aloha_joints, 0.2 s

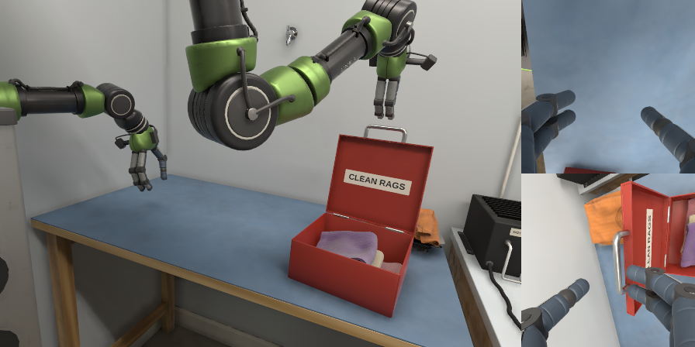R joints 34 5 121 29 -61 156, 562 -449 383, 51 -6 -86, -85 11 -51, 40, tips 0 -29 146, 12 28 146, -12 28 146. L joints -16 -22 114 -10 -47 -148, 401 117 138, 10 -21 -97, 99 14 7, 70, tips 0 44 145, 12 -43 147, -12 -42 146. Torso joints 796. Base. Camera -257 -481 397, 89 38 -25, 41 -91 7
[-0.283, -0.386, 1.989, -0.178, -0.820, -2.576, 0.55, 0.000, 0.044, 0.145, 0.012, -0.043, 0.147, -0.012, -0.042, 0.146, 0.591, 0.090, 2.112, 0.504, -1.062, 2.720, 0.32, 0.000, -0.029, 0.146, 0.012, 0.028, 0.146, -0.012, 0.028, 0.146, 0.796, 0.000, 0.000, 0.000]

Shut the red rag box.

[-0.283, -0.386, 1.988, -0.178, -0.820, -2.576, 0.56, 0.000, 0.044, 0.145, 0.012, -0.043, 0.147, -0.012, -0.043, 0.146, 0.586, 0.089, 2.087, 0.507, -1.038, 2.709, 0.31, 0.000, -0.029, 0.146, 0.012, 0.027, 0.146, -0.012, 0.028, 0.146, 0.796, 0.000, 0.000, 0.000]
